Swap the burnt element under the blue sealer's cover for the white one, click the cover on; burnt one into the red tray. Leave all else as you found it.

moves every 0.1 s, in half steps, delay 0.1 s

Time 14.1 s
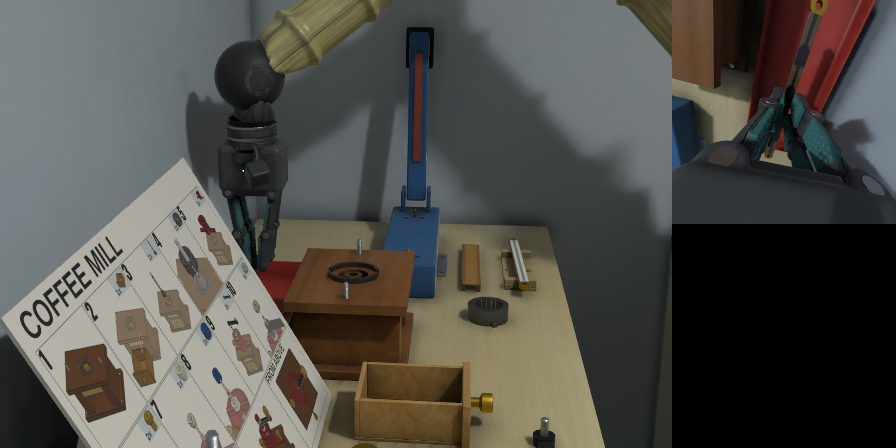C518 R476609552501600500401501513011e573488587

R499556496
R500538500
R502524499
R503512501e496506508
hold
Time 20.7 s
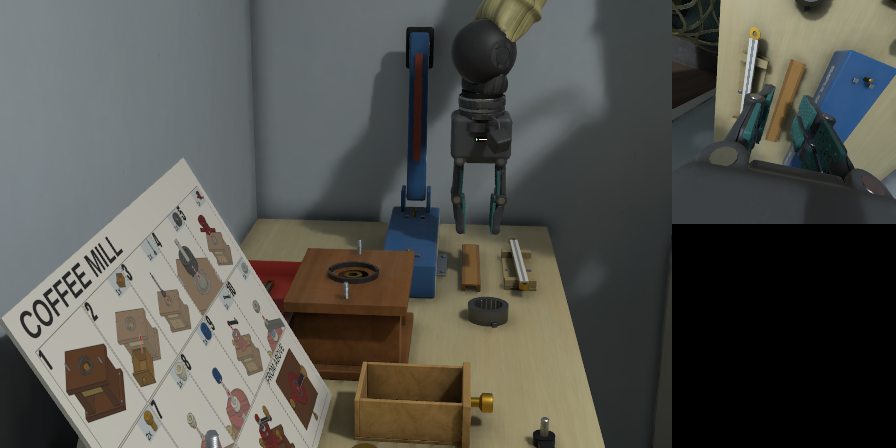C518 R553602582500600500400500509034e623452614

R500500500e463470486
Re462470484
Re460470483
R499500498e459470481
Re458472479
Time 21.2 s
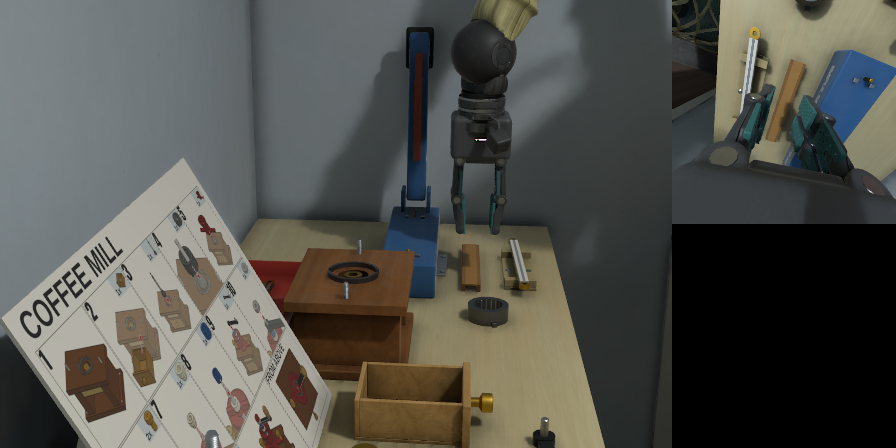C518 R553602582500600500400500509034e610442609

Re458472479
R500500500e458474479
Re458476479
Re460476479
Re459478477
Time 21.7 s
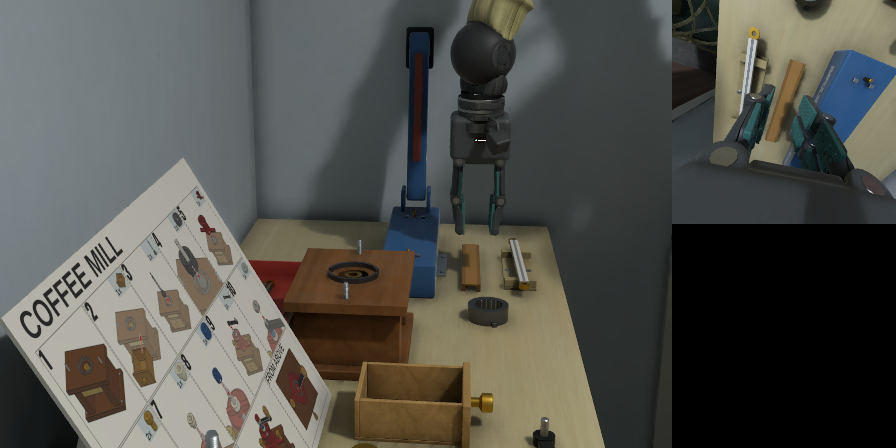C518 R552602582500600500400500509034e601436605

Re459478477
Re459480475
Re459480475
Re459482475
Re459484475
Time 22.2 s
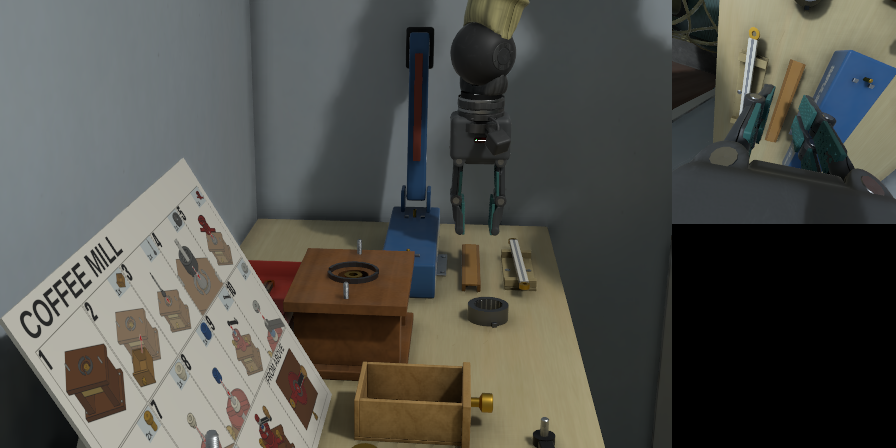C518 R553602582500600500400500509034e587430597

Re459484475
Re458486473
Re459486470
Re460488472
Re460490472
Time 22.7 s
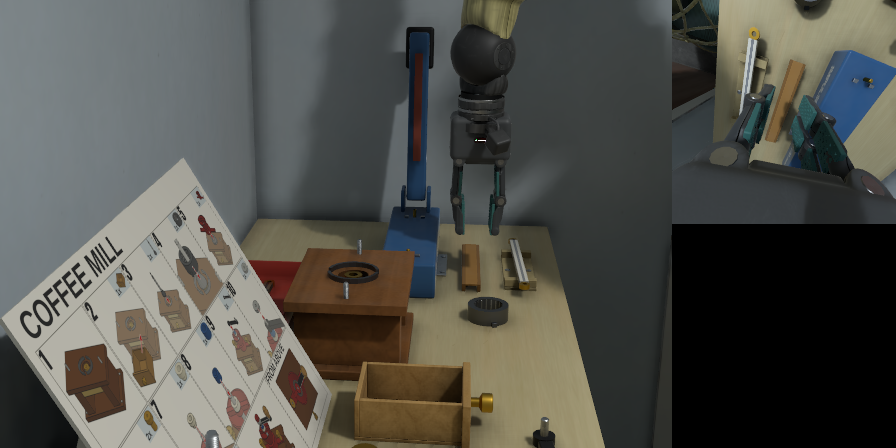C518 R553602582500600500400500509034e576426590

Re462490472
Re464492471
Re464494473
Re464494473
Re466494472
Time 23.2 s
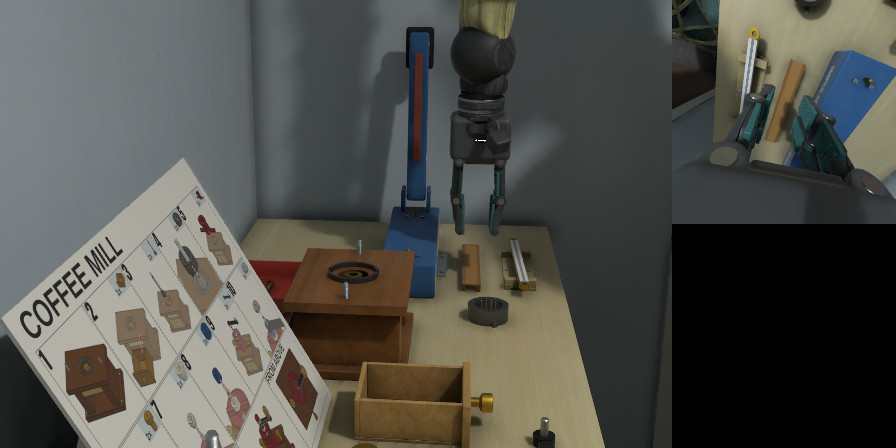C518 R553602582500600500400500509034e565424583

Re470496477
Re478496481
R500498500e481498484
Re484498485
Re486498486
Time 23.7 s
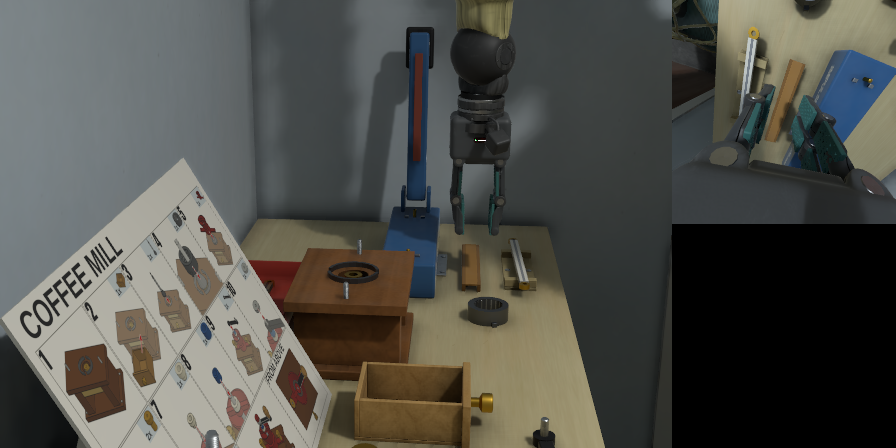C518 R553602582500600500400500509034e559424579

Re490498489
Re491498493
R500498500
Re493498494
hold
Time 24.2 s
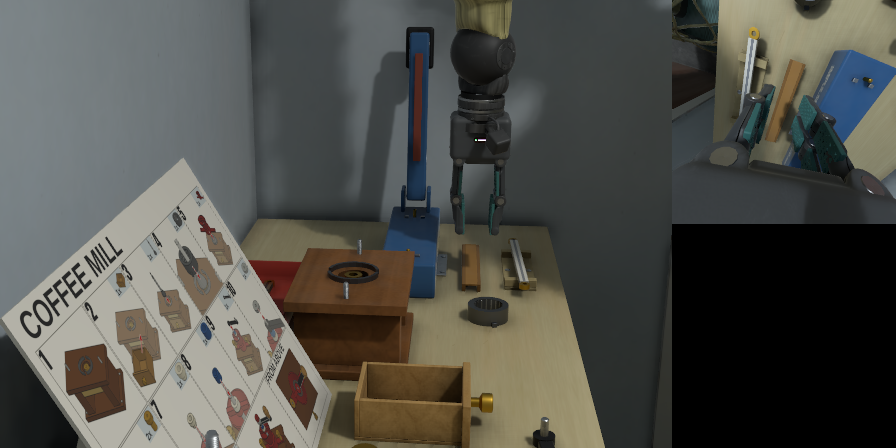C518 R553602582500600500400500509034e556423577

hold
hold
hold
R512498504
R528500511
R550500520500498500500
